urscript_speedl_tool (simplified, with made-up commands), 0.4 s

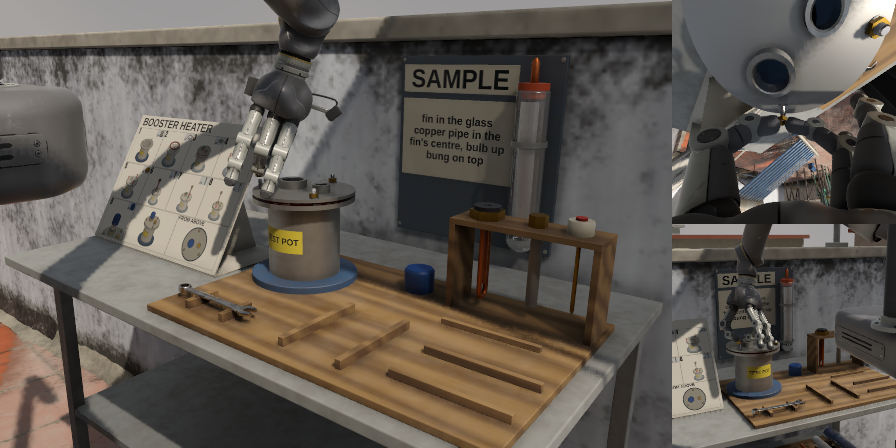R -131 186 1042, -31 95 -2, -5 -4 -100, 5, tips 0 -17 158, 30 95 176, 0 12 160, -30 95 176. Base. Camera 385, 0 26 97, 100 0 0

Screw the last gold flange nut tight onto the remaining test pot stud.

speedl(in_tool([0.003, -0.001, 0.009, 0.00, 0.00, 0.00]), a=5)
rq_move(255)
set_thumb([0.000, 0.000, 0.000])
set_index([0.000, 0.000, 0.000])
set_middle([0.000, 0.000, 0.000])
set_ring([0.000, 0.000, 0.000])
set_base([0.000, 0.000, 0.000])
